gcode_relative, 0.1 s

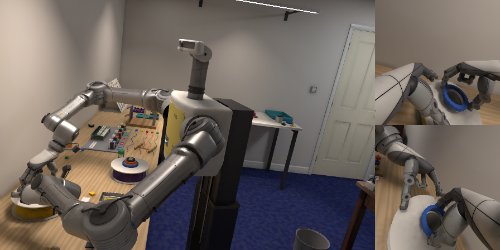R 608 -98 900, 0 0 -100, 87 50 1, 76, tips 11 6 134, 26 97 136, 7 99 135, -11 46 60. L 610 -33 905, 1 -82 -57, -100 0 -2, 104, tips 9 10 133, 25 -113 135, 7 -113 135, -11 -44 71. Base. Camera 435 1007 1513, -33 -90 -27, -94 30 14

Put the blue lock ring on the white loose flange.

T1 G91 G1 X-0.1 Y-0.3 Z-2.0 A0.0 B0.0 C0.0 S60.9
